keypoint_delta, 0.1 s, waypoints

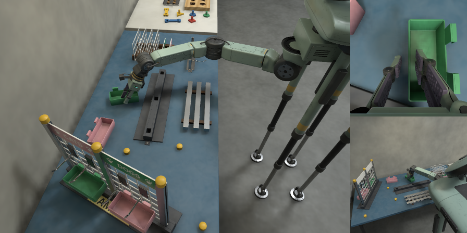R -259 893 916, -49 87 -10, -21 0 98, 28. Base. Camera 931, 0 75 66, 100 0 0

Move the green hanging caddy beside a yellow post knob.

R501500500492500527504500473 B500500500
